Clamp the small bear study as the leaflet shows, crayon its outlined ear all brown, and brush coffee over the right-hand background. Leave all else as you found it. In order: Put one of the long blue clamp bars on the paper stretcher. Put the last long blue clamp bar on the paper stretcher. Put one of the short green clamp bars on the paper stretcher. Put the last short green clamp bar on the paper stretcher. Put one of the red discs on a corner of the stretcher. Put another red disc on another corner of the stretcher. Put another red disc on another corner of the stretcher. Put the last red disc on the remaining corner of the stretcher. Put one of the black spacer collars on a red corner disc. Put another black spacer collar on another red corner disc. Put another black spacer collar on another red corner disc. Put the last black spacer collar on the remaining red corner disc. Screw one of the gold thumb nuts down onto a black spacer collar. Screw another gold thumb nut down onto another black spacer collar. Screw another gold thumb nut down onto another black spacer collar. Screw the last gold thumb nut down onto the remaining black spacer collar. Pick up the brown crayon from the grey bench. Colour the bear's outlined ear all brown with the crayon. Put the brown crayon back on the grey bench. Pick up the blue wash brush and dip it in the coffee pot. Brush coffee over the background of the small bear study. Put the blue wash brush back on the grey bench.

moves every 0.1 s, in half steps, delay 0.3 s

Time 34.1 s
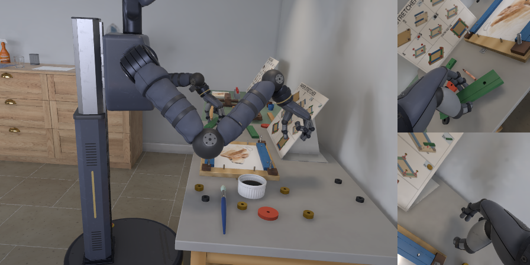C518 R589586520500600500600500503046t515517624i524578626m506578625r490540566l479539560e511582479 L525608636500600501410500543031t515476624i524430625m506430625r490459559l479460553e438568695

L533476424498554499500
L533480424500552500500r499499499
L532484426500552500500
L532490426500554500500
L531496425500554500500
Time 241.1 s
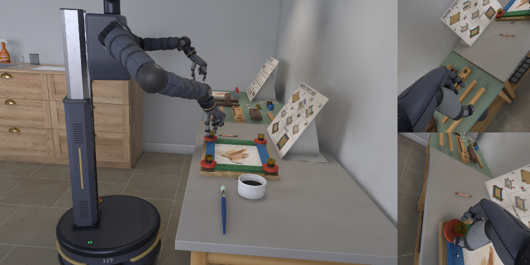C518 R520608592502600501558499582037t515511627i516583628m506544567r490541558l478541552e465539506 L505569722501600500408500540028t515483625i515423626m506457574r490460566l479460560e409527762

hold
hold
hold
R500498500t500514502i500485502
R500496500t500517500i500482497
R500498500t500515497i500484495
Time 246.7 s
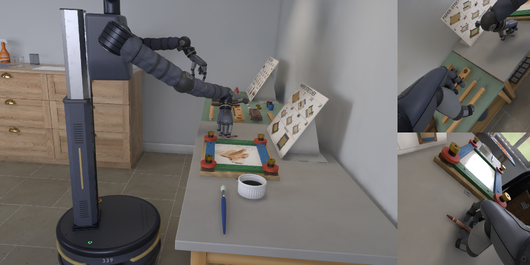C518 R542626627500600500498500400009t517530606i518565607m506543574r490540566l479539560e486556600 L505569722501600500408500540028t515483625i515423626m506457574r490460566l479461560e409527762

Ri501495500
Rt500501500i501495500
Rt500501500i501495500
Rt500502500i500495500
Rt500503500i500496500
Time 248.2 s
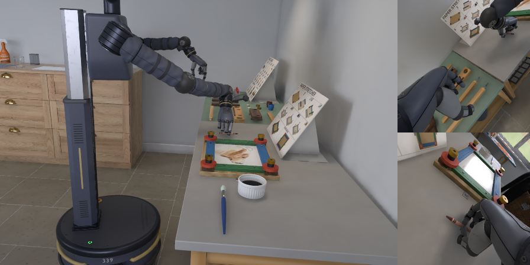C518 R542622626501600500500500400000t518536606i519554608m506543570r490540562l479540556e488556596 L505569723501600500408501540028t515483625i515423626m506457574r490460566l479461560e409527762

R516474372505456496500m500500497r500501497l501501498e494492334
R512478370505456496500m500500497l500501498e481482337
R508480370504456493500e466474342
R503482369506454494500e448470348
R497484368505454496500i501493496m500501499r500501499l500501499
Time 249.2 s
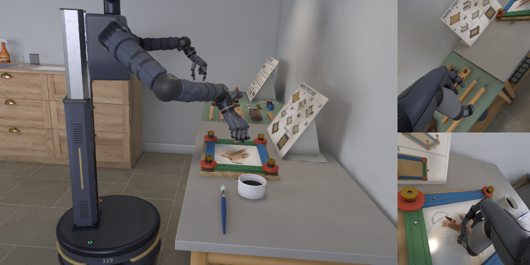C518 R548610566505599511566505425000t517537606i519554608m507544563r490542557l478542551e476548520 L505569722501600500408500540028t515483625i515423626m506457574r490460566l479461560e409527762

R469504372507456497500
R467510380505458496500
R466514389506462494500
R470516410505470496500
R480514439502480497500
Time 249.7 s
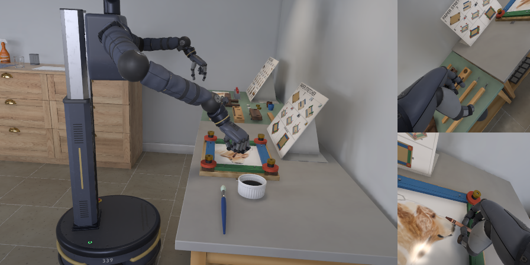C518 R541610531503599517591504459000t517537606i519554608m507545563r490543556l478542551e453528496 L504569722501600500408500540028t515483625i515423626m506457574r490460566l479461560e409527762

R486516461502486497500
R487518467501490498500
R487518467501490498500
R486518468501488498500
R488522470501488498500
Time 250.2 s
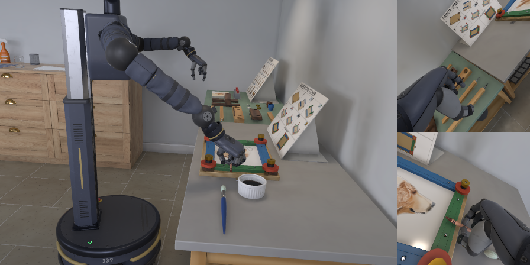C518 R534614511502598521599501483000t517537606i519554608m507545563r490543556l478542551e445520492 L505569722501600500408500540028t515483625i515423626m506457574r490460566l479461560e409527762

R491536476500492500500
R495544485500494500500t501505498i502493495
R497530493
hold
R497502501
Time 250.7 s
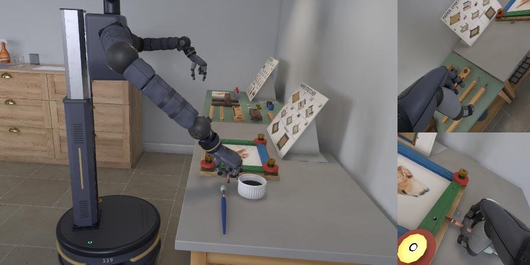C518 R531621502501598522600500492000t517537606i519554608m507545563r490543556l478542551e445522493 L505569722501600500408500540028t515483625i515423626m506457574r490460566l479461560e409527762

hold
Rt500503499i500495497
Rt500501500i500499499
Rt500499500i500501500
Rt500498500i500502500
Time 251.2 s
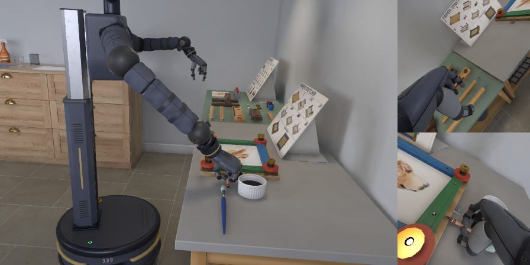C518 R531624501501598522600500493000t518537606i520554608m507545563r490543556l478542551e446525493 L505569722501600500408500540028t515483625i515423626m506457574r490460566l479461560e409527762

Rt500496500i500503500
Rt500495500i500505500m500500501r500500501
Rt500493500i499510500m500499505r500499504l500499501
Rt500496500i498507500m500498507l501498505
Rm500498508r500498507l500499504
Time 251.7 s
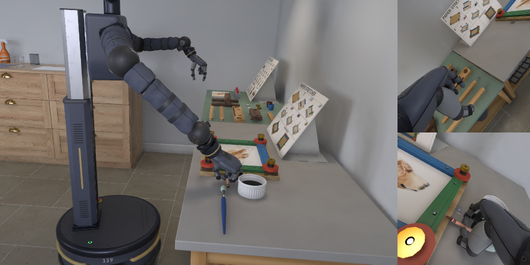C518 R530624502501598522600500493002t518534606i520557608m507545563r490543556l478542551e446525493 L505569722501600500408500540028t515483625i515423626m506457574r490460566l479460560e409527762

Rm500500506l500500504
R502494501r500499505l500499504
R501470505505500499500r500500502
R499446509510500499500m500500501r500500501l501499503
R498442515514500499500
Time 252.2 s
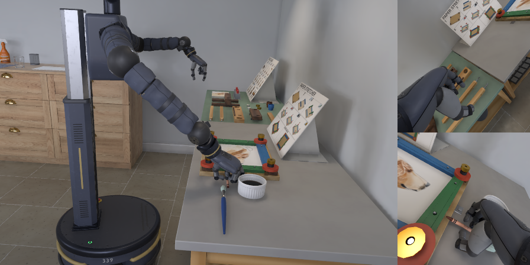C518 R531624502501598522600500493010t518529606i518564608m507543573r490540564l478540556e446525493 L505569722501600500408500540028t515483625i515423626m506457574r490460566l479461560e409527762

R498452520517500499500
R499474513
R502492504504500500500
hold
R500500500
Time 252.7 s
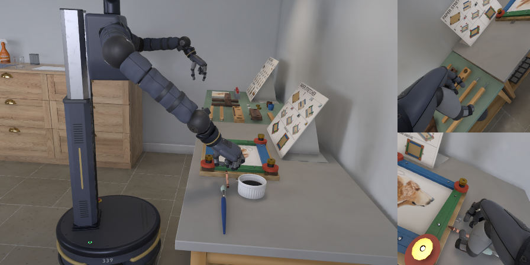C518 R530612505502595532600500493010t518529606i518564608m507544574r490540566l479539560e443518492 L504569722501600500408500540028t515483625i515423626m506457574r490460566l479461560e409527762

Rt500500501i499500501
Rt500497505i499505507m499500505
Rt500485515i500518516m499504524
Rt502471517i504532516m498528544
Rt498465511i506533508m499551544
Rt499475503i506520500m499550525
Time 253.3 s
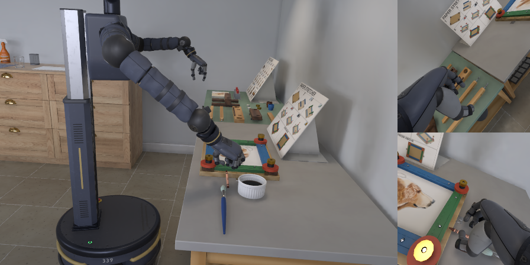C518 R530611506502594533600500493013t518527609i517568613m506543577r490540566l479539560e443518492 L505569722501600500408500540028t515483625i515423626m506457574r490460566l479461560e409527762

Rt497488499i503509498m503533506
Rt498495498m502518499
Rm502510500
hold
Rt500511501i500490501m500490500
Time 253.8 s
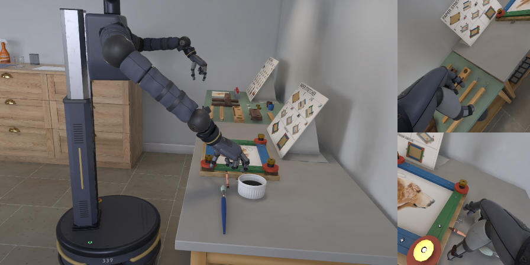C518 R530611506502594533600500493096t516490624i523605624m505599625r490540566l479539560e443518492 L505569722501600500408500540028t515483625i515423626m506457574r490460566l479461560e409527762

Rt500518502i500485502m500488500
Rt500517502i500486501m500489500
Rt500514500i500489500m500488500
Rt500512500i500490500m500488500
Rt500511500i500490500m500488500
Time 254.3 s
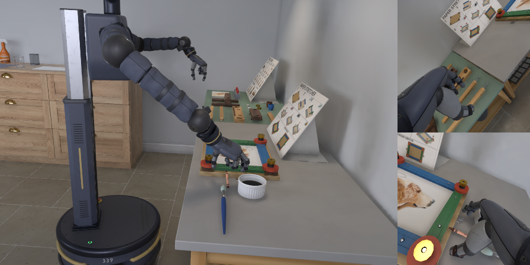C518 R530611506502594533600500493079t515501624i523594626m506596625r490540566l479539560e443518492 L505569722501600500408500540028t515483625i515423626m506457574r490460566l479461560e409527762

Rt500511500i500489500m500488500
Rt500509500i500489500m500488500
Rt500509500i500488500m500488500
Rt500499500i500498500m500498500
Rt500504499i500496499m500497499l500500499
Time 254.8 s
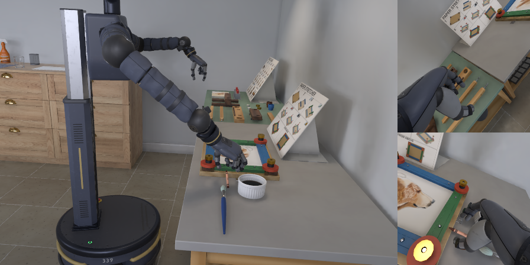C518 R531611506502594533600500493043t515519625i523577626m506578626r490540566l479539560e443518492 L505569722501600500408500540028t515483625i515423626m506457574r490460566l479461560e409527762

Rt500504500i500495500m500495500l501500500
Rt500504500m500495500l501500500
Rt500503500m500496500
Rt500504499i500497499m500498499
Rt500502500i500500499m500499500
